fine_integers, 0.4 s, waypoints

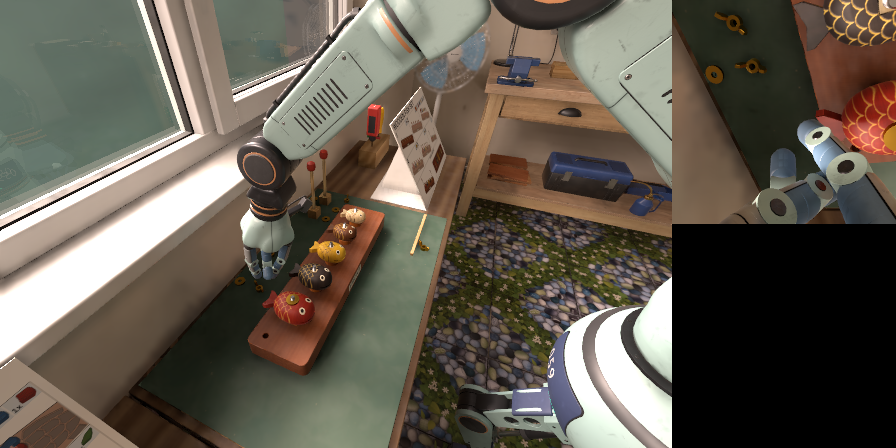R 591 36 151, 22 0 -97, -66 74 -15, 30, tips 0 34 130, 13 12 155, -15 8 155. Base. Camera 291 363 592, 32 -71 -63, -92 -40 -1
59127,3609,15086,-10552,27322,-1213,2967,0,3356,12963,1271,1237,15535,-1518,812,15547,0,0,0

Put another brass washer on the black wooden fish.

67961,2082,10173,-15013,23748,-2871,2984,0,3351,12966,1312,1201,15460,-1498,810,15545,1,2,0
